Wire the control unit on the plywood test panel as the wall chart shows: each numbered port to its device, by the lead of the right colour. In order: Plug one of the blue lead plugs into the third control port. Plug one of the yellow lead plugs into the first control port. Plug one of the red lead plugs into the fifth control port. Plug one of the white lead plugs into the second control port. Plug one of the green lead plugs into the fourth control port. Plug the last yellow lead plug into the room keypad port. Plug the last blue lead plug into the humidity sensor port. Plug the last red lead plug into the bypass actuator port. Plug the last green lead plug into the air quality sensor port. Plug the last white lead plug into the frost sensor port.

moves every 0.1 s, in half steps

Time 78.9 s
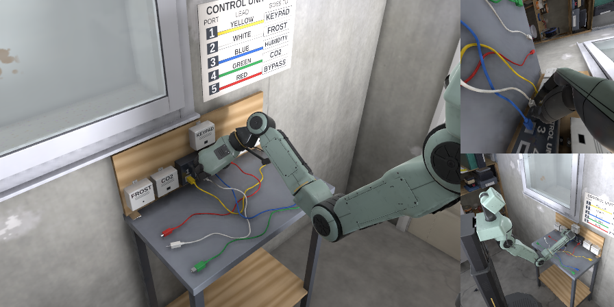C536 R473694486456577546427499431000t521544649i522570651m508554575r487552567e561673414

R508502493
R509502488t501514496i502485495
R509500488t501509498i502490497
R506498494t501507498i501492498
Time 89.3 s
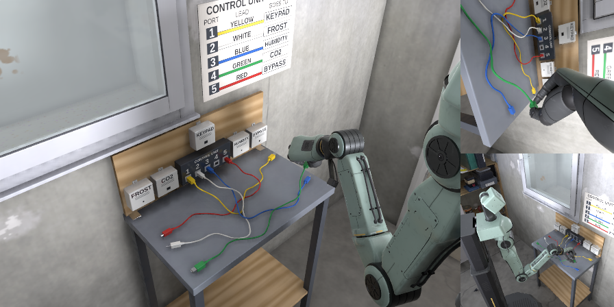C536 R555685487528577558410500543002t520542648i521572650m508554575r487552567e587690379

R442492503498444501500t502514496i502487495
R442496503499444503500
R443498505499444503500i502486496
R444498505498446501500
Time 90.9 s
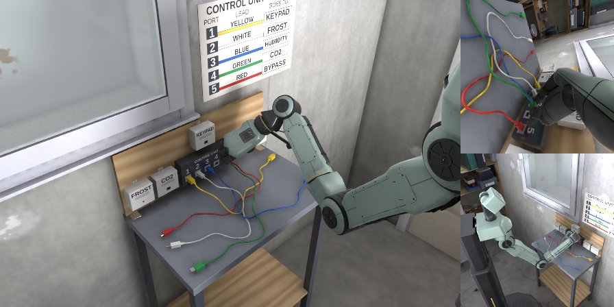C536 R492686494458577548425500434002t520542648i521572650m508554575r487552568e568673419

R494514506
Rt502511497i502488496
R500500500t502510497i502490496
Rt501505499i501495498
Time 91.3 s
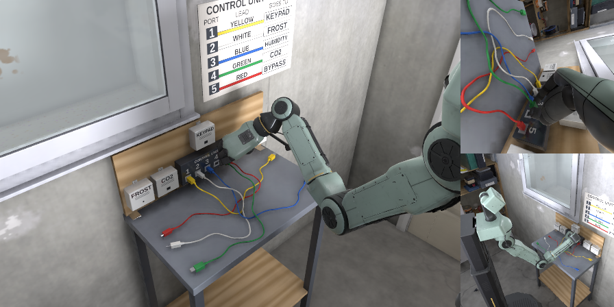C536 R491687495458577548425500434002t520542648i522572649m508554575r487552568e568673418

hold
hold
hold
R498516501499500503500
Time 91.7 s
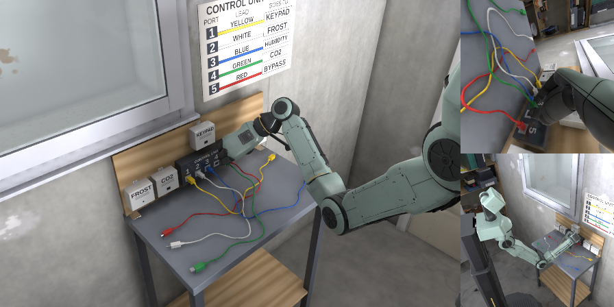C536 R491687495458577548425500434003t520541648i522572649m508554575r487552568e568673418

R497534503497502503500
R496536506495502504500
R494526506
R494516506
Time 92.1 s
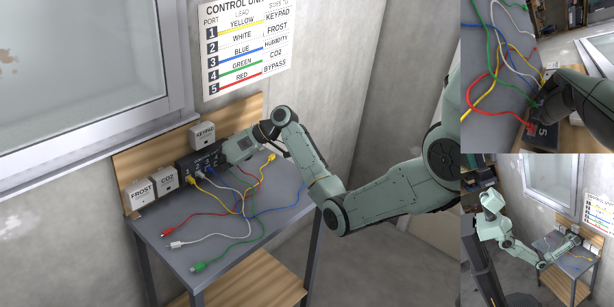C536 R490694496456577546424497435003t520541648i522572649m508554575r487552568e568674418

R494506506
R494500506
R494500506
R494500506
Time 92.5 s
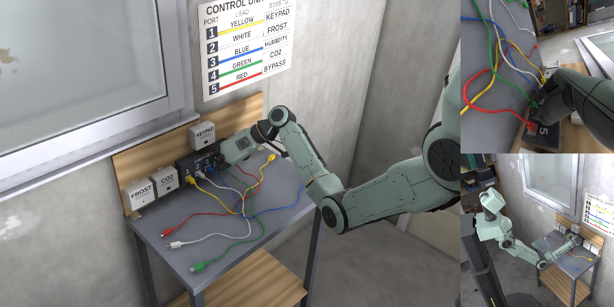C536 R488695498456577546424497435003t520541648i522572649m508554575r487552568e568673419

R494500506
R494500506
R496500506
R498500505t501507498
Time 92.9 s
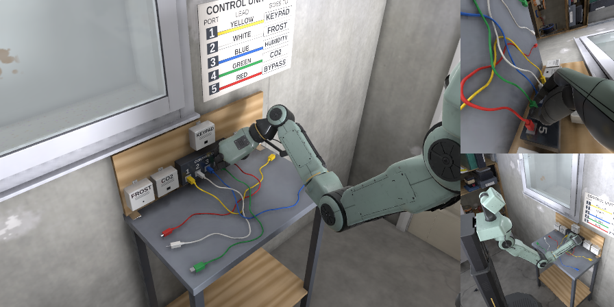C536 R488695499456577546424497435003t521541649i522572649m508554575r487552568e567672420

Rt501509497i501492498
Rt500510497i501491498
Rt500511497i501489497
R497500503t501516495i503483494m500500501
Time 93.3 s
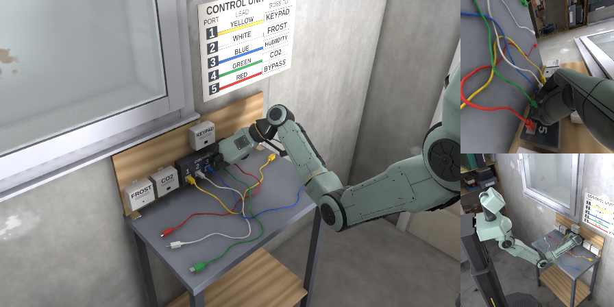C536 R487695499456577546424497435002t521542648i521572650m508554575r487552568e567672420

Rt502527489i505473488m500500502r500500501
R496502508t503533485i506467484m500500501
R493502511t503534485
R491502512i506467484m500500499r500500499
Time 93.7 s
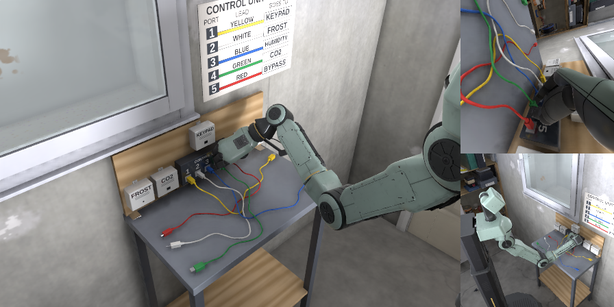C536 R487695500456577546425497435000t521543648i523571649m508554577r487552568e566671421

R491502512
R490502514
R489502517
R488504519501502502500
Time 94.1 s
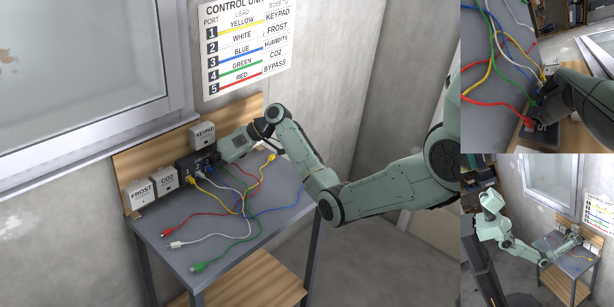C536 R486695501456577546425497434000t521543648i522571649m508554576r487552567e566670422

hold
hold
R498504505
R503502497
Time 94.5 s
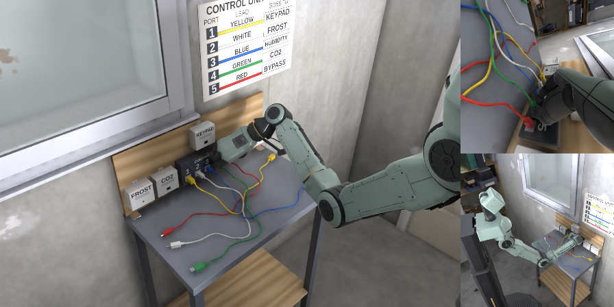C536 R486695501456577546424496435000t521543648i521571649m508554576r487552567e566670422

R505502496
R505502496t503526489i505474489
Rt501509497i501491497
R504500499t501500500i500500499
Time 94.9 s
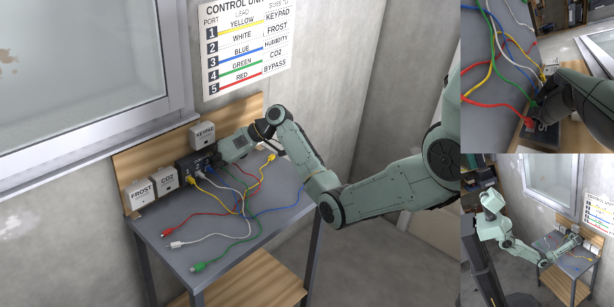C536 R486695501456577547424496435002t519542648i521572650m508554576r487552567e566671421

Rt501499500i500501500
R502498499t501499500
R502494499t501499500i500499500
R502492499t501497500i500501500
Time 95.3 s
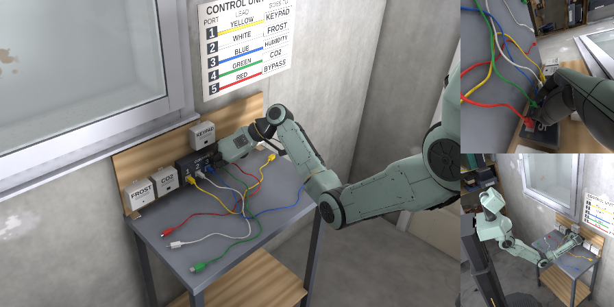C536 R487694500456577547424496435004t520541648i521574650m508554576r487552567e566671421

R499496498t501496500i500502499
Rt500497500i500502499
Rt500498500m500500502r500499502
Rt499498500i499501501r500498506
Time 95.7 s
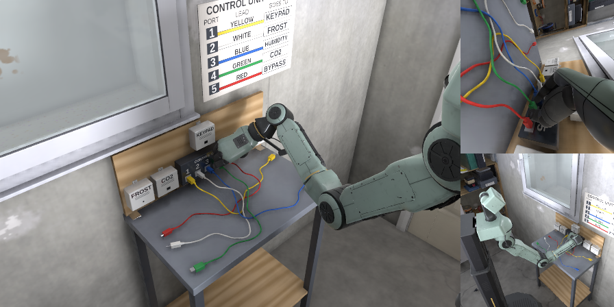C536 R487694500456577547424496435009t521537648i521577649m508554577r487551568e566671421

R502496499t499498500m500500506r500497508
R508476493m500499505r500498508
R517456488500502500500m499499509r500499506
R537444498499514498500t499499501i500501500
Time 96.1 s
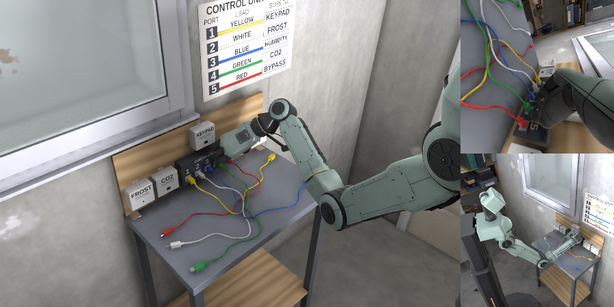C536 R490687499457577548423496437010t520535648i521577650m508552585r487548578e567671421

R557446512499530498500m500500506r500500502
R560468526500542500500
R556488538500548500500m500500502
R550500540499552498500i500499500
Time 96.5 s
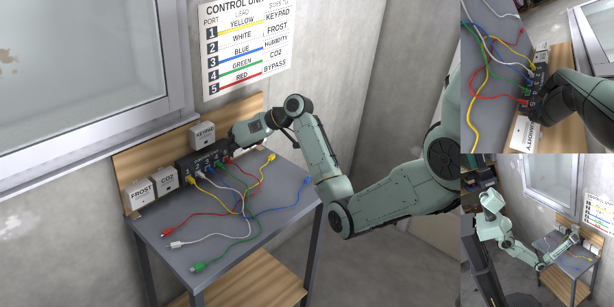C536 R503681505475577558406497465012t519535649i521578650m508552589r487548579e572675417

R543504538501554497500
R540504537501552497500
R540504535501552497500
R540504537501554497500
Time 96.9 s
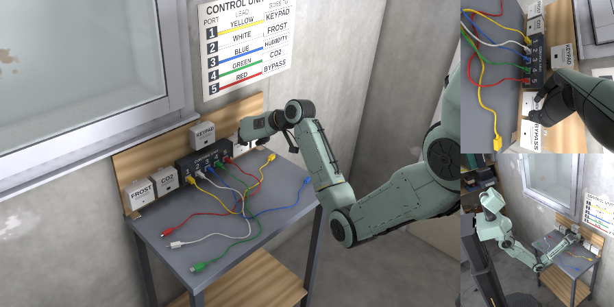C536 R513682513498578563400498500011t519535649i521578650m508552589r487548579e572678412

R541504539503554497500
R544506542503552497500
R545510544501552497500
R545522544501550497500
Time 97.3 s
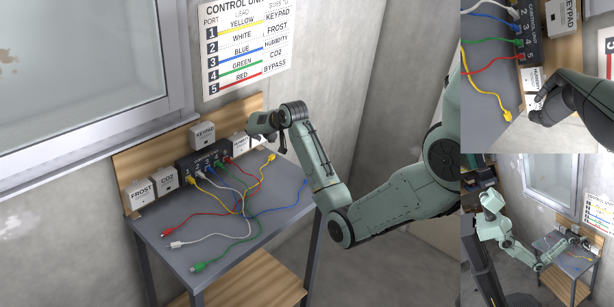C536 R525684523527578557410499544011t519535649i521578650m508552589r487548579e571678412

R544534542503544497500
R531546529501528497500
R516552516501514497500
R506546506
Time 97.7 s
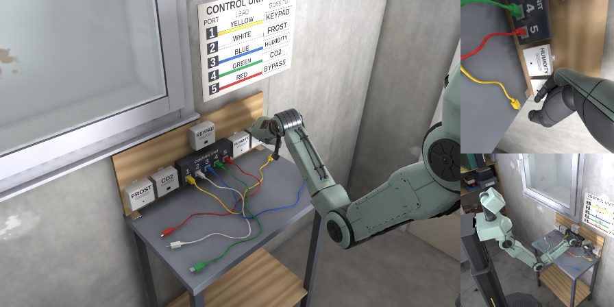C536 R532694528539577551420500560011t519535649i521578650m508552589r487548579e570677411

R500534500
R499518498
hold
hold
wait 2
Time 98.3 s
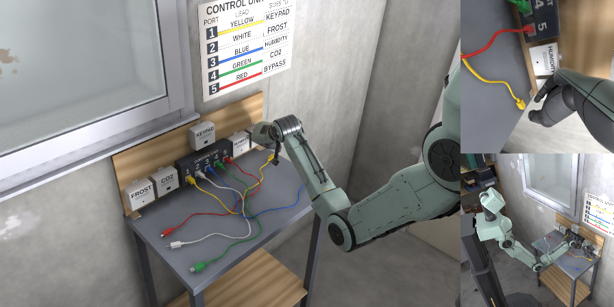C536 R532697528539577551420500560011t519535649i521578650m508552589r487548579e571678410

R499518503
R499536503
R498540501
R498536501
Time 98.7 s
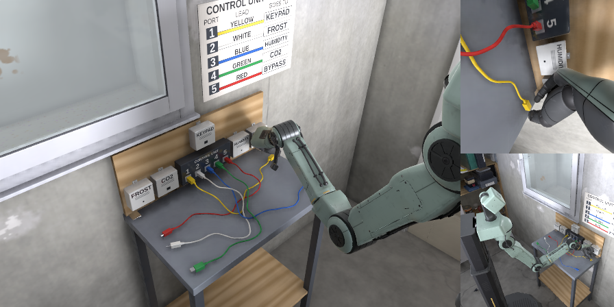C536 R532703528539577551420501560011t519535649i521578650m508552589r487548579e571679409

R498528501
R500518500
R500508500
hold
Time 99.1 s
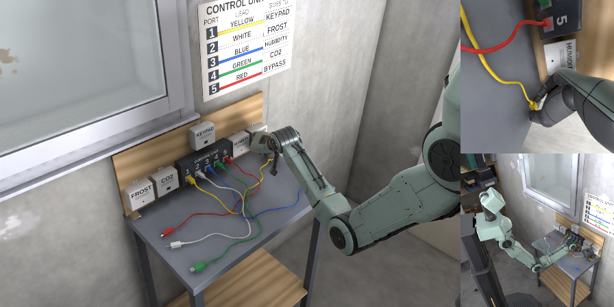C536 R531707528539577551420500560011t519535649i521577650m508552589r487548579e571679408

Rt500503500i500498500
Rt500506500i500495500
Rt500506500i501495500
R502504499t500506500i501494500
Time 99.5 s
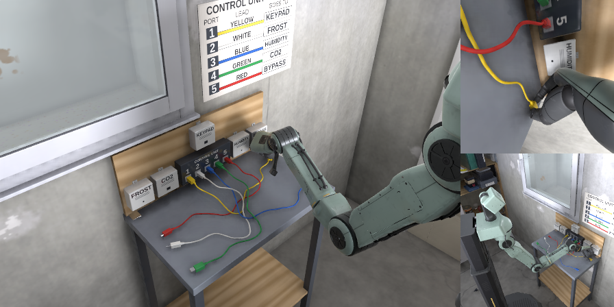C536 R531707528538576552420500560004t519540649i521575651m508552589r487548579e571680408

Rt500506500i501493500
Rt500503500i501493500
Rt500506498i501492498m500500499
Rt501512495i502487495m500500496r500500497
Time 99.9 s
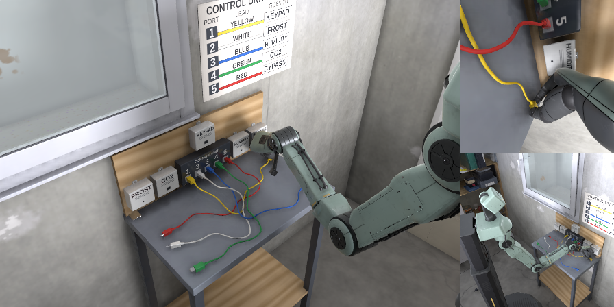C536 R531707528538576552420500560002t519542649i521573651m508552589r487548579e571680408

Rt502518494i503482493r500500496
Rm500500496
Ri503482494m500500496r500500497
Rm500500496r500500497
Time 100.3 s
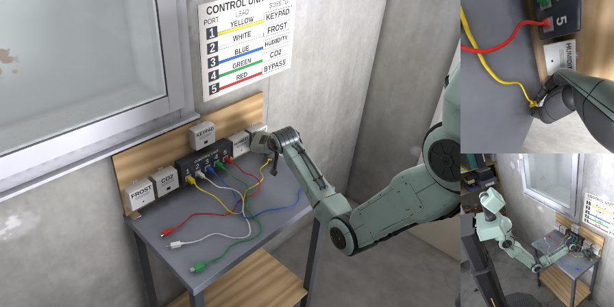C536 R531707528538576552420500560000t519543649i521573651m508553583r487548575e571680408

Rm500500496r500500497
R502500499m500500496r500501497
R503478497m500500496r500501497
R505448496500496500500t502514496i503484495m500500497r500501497
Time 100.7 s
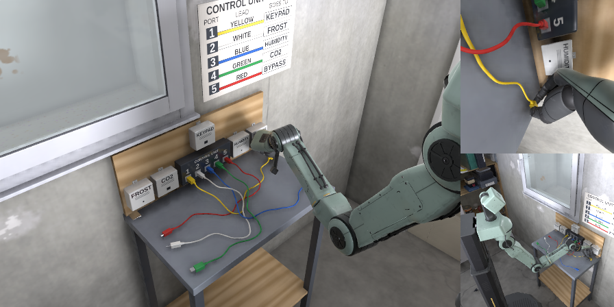C536 R532706528539577551420500560000t519543649i521572651m508553579r487549571e571680408

R506416494500482500500t502512496i502486495m500501497r500501497
R509400488500468500500t502514496i502484495r500501498
R503400484498456501500t502516495i502483494r500502498
R495412479498450501500t502517494i503482494
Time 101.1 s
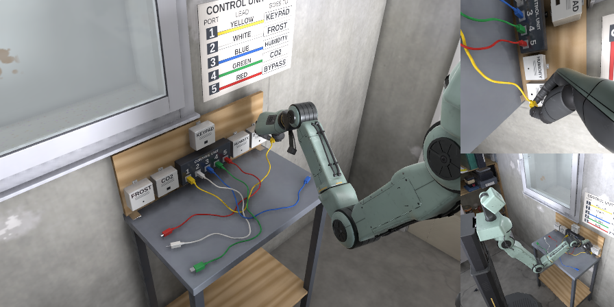C536 R532683525523576560407500536001t519543649i521572651m508554576r487551568e574678412

R483428470498446501500
R472442463498446501500
R463456460498446501500
R458466458498444501500
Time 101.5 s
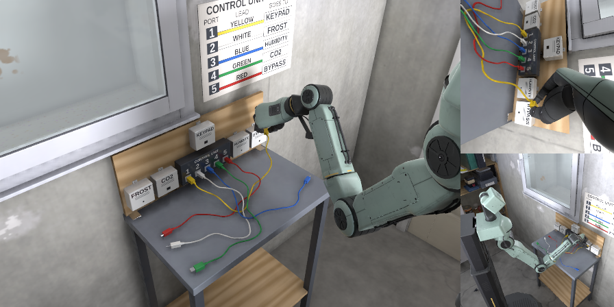C536 R524671517497576565400500495001t519543649i521572651m508554576r487552567e576675418

R453472455498444501500
R451474456498446501500
R447474453498444501500
R444470448498444501500
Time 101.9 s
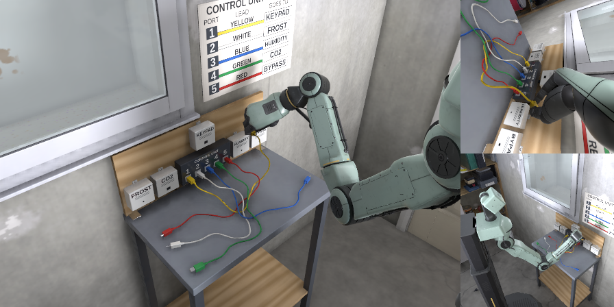C536 R512666506471576558411500454001t519543649i521572651m508554576r487552567e574671424

R435466440497450499500
R424464435497458499500
R423466436498474501500
R426472441
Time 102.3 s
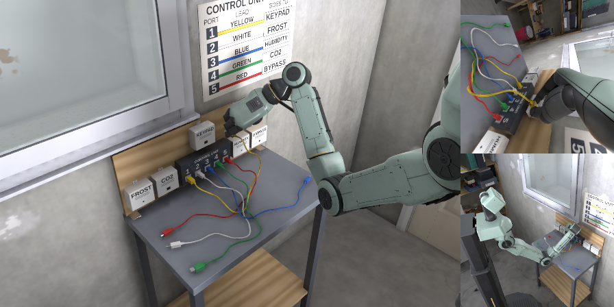C536 R495658492458577548425501433001t519543649i521572651m508554576r487552567e566666428

R438486456t503514496i503484495
R448500474t502509498i502489497m500500499
R464514494t502507498i501491497
R479520507
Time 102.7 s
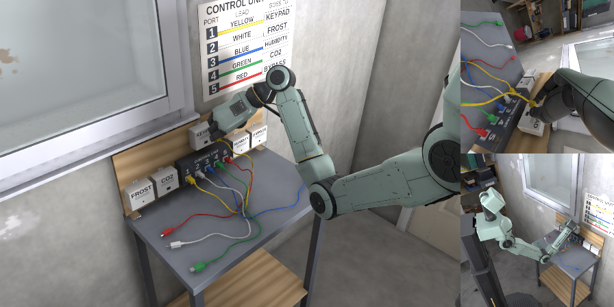C536 R485658488458577548425500434002t520542649i521572651m508554575r487552567e560666425

R492514507t502509497
Ri501492498
Rm500500501
Rt501509498
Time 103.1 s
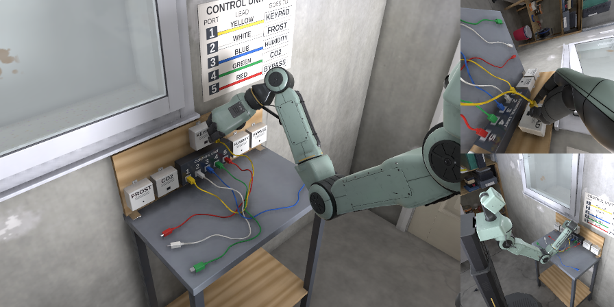C536 R484660489457577548425500433002t520542649i521573651m508554576r487552567e560666425

hold
hold
R498518501498502501500
R494536502498504501500
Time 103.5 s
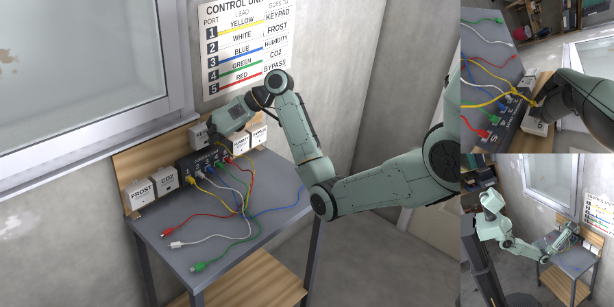C536 R484663489458577547425499434002t520542649i521573651m508554576r487552567e561666424

R491536503499504503500
R491528505499504503500
R494516506
R494506508
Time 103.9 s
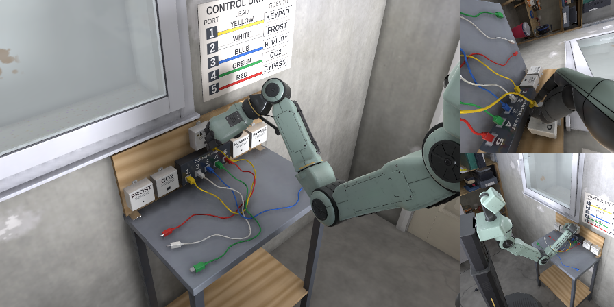C536 R482668490458577548423498436002t520542649i521573651m508554576r487552567e561668422

R493500509
R492500507
R494500506
R496500506
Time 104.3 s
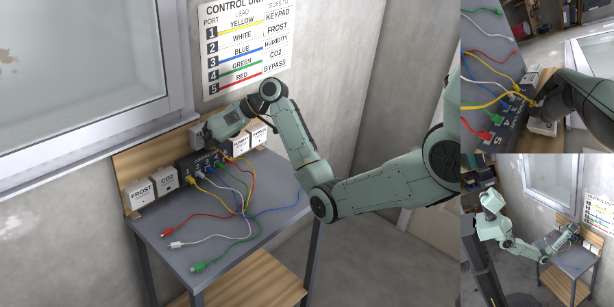C536 R480668492458577548423498436002t520542649i521573651m508554576r487552567e560667423

R496500506
R494500506
Ri502490497
Rt500511497i502488496
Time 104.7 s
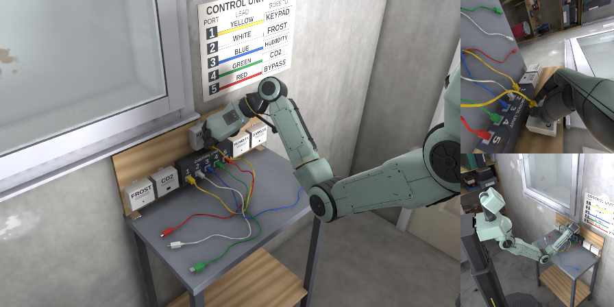C536 R480668492458577548423498436002t521542649i521572651m508554576r487552567e560667424

Rt500512496i502486496
Rt500514495i502485495
Rt501519493i503481493r500500501
R498500505t503530488i506470487m500500501
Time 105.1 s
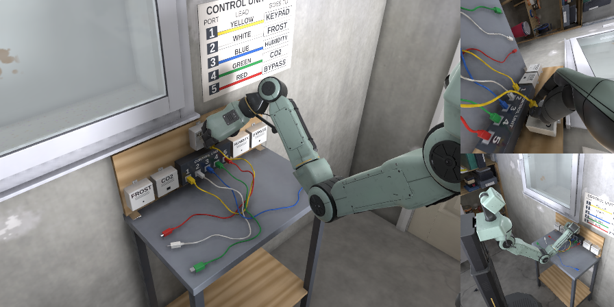C536 R480668492458577548423498436001t520543649i521572650m508554576r487552568e560667424

R496502508t504537483i507464482
R493502511i507464482m500501500
R491502512m500500499
R491502512r500500499
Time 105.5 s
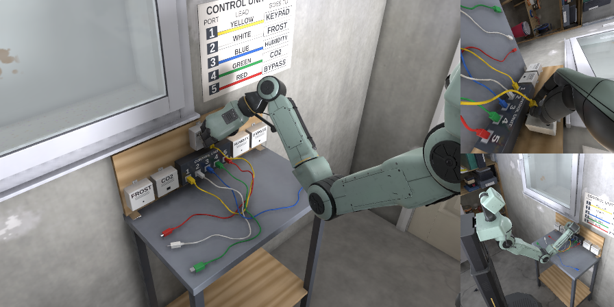C536 R479668494458577548424498436000t521544648i522571650m508554576r487552568e559666424

R491504516
R490504518
R487504517
R492504513
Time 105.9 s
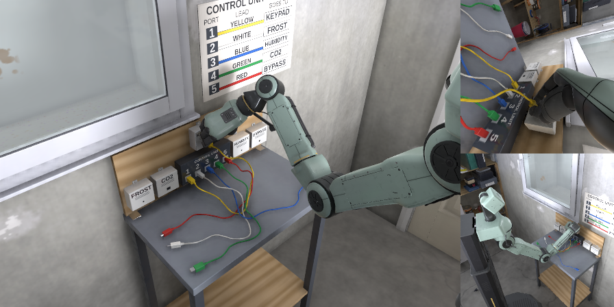C536 R478668495458577547424498435000t521544648i522571650m508554576r487552567e559665426

hold
hold
R498504507
R504504501
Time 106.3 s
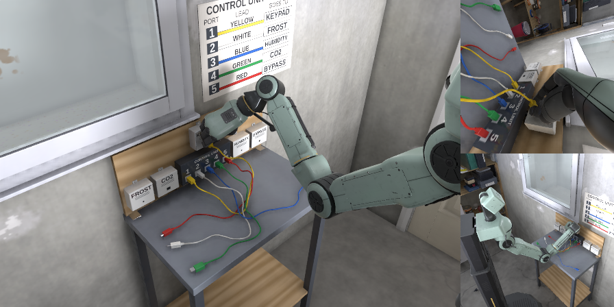C536 R478668494458577548424498435000t521544648i522572650m508554576r487552567e559665425

R506504498
R506504498t503528489i505471488
Rt501510497i501490497
R503502501t501500500i501500500
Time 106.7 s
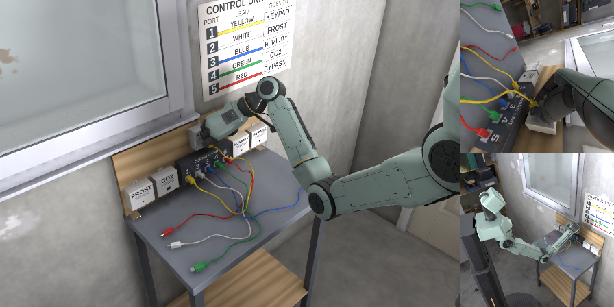C536 R479669494457577548423498436001t519543648i521572651m508554576r487552567e559666425

Rt501499500i501500500
R503500501i501500500
R502498499t501499500
R499494498t501497500i500501499
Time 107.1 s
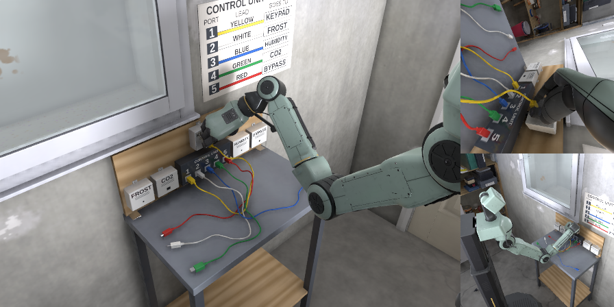C536 R479669494458577548423498436004t520542648i522575651m508554576r487552567e559666425

Rt500493500i499504499m500499503r500499504
Ri499505499m500500505r500499506
Ri499503500m500497507r500499506
Ri499500500m500499508r500499506
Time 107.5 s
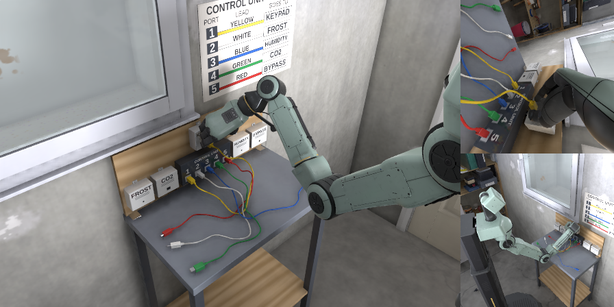C536 R479668494458577548423498436011t520535648i521580650m508551582r487550573e559665425

R502496499t500501500m500500509r500498507
R508476493
R520454485500502500500t500506499i501494499m500501502r500499501
R549446483500504500500t500499500i500499500m499500501r500500501
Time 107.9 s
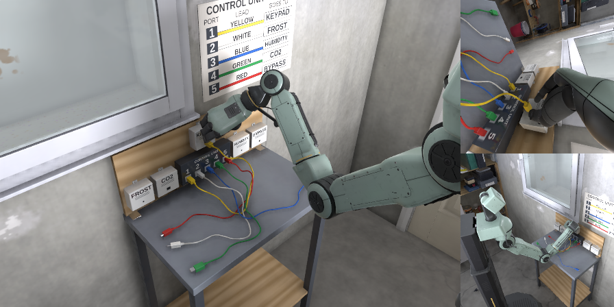C536 R481663492458577548423498436009t520537648i521578650m508552589r487548579e559665425

R579454485500510500500t500504499i501495499m500500499r500500499
R601480492499522498500t500498501i500501501m500500501r500500501
R611504502499536498500
R613516507499546498500
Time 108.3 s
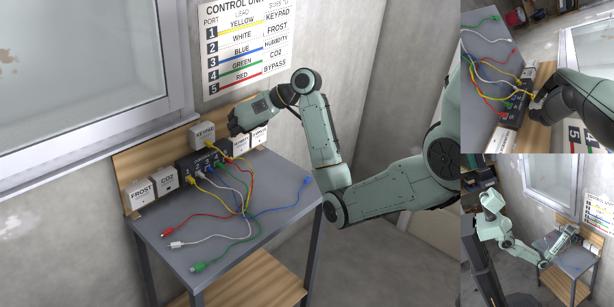C536 R506658491469577556411498454009t520537649i521577651m508552590r487548580e569671422

R608520507499552498500t500499500
R602520507499554498500
R598518508501554497500
R596518509501556497500
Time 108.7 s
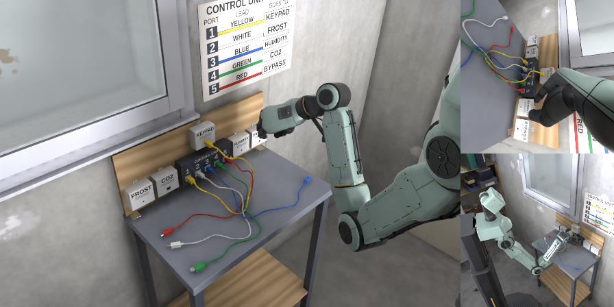C536 R526661492491577563401498488009t520536649i521577651m508552590r487548580e578680410

R596520509501556497500
R599524510501556496500
R599530512501556497500
R586556508501550497500
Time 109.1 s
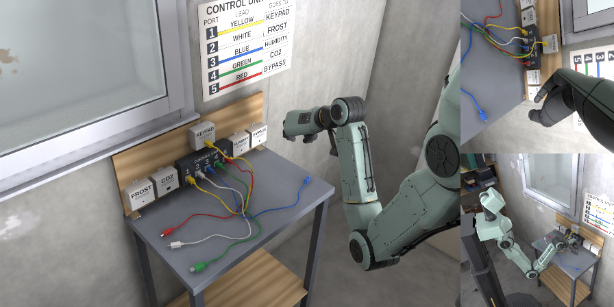C536 R552668495521577560406499534009t520536649i521577651m508552590r487548580e583685400

R566582507501544497500
R537590504501534497500
R513590502501524497500
R502580499501512497500
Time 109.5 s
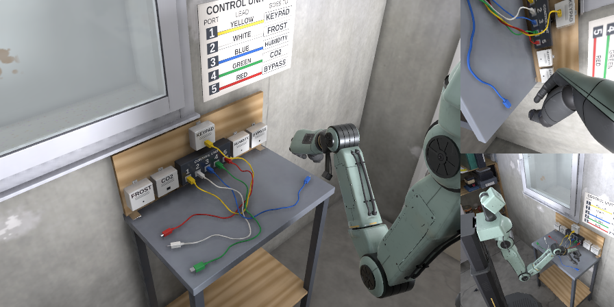C536 R559685495534577554415500553009t520536649i521577651m508552590r487548580e586689385

R499566498
R500550500
R500536500
R500518500
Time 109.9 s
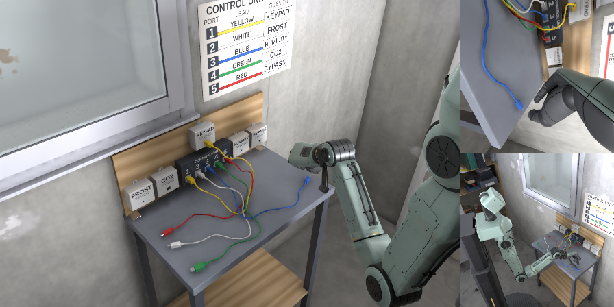C536 R559697495535577554416500555009t520536649i521577651m508552590r487548580e588690378

hold
hold
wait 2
R500518500
R500536500
